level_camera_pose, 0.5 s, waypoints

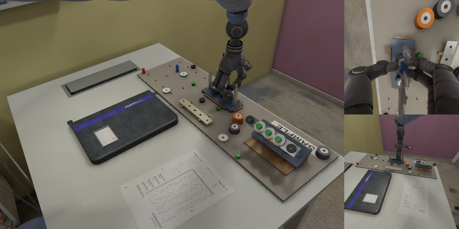R 191 631 870, -3 100 -2, -83 -4 -56, 9, tips 0 -18 159, 15 15 160, -15 13 160. Base. Camera 705, -4 65 76, 100 7 0
R548658468497600498417496444009t500500500i500500500m500500500 B500500500

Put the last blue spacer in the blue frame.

R547640468497600498417496444019t500496500i500505500m500507500
